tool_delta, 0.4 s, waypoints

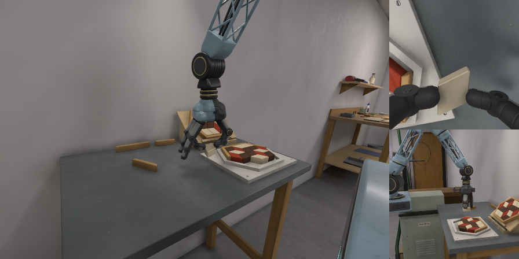R 67 216 609, 10 99 3, -96 10 -26, 30, tips 0 -29 158, 30 100 175, 0 24 161, -30 97 176. Base. Camera 295, 2 24 97, 100 -7 0

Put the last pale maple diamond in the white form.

R514485501500499559485t500505498i500500500m500493497r500500500
